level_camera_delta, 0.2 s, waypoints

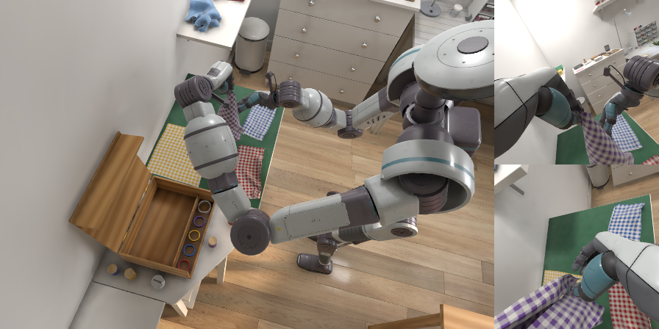R 56 1123 888, -85 46 -25, 11 63 77, 28, tips 21 33 153, 30 82 155, 6 82 154. L 14 934 837, 25 91 33, -26 39 -88, 0, tips 19 -47 154, 30 -60 154, 5 -61 155. Base. Camera 1328, 8 87 49, 100 -9 0

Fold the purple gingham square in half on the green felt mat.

R494502499501499500499t500501500 L500499500500499500500t503488496i499506498m500503498 B500500500
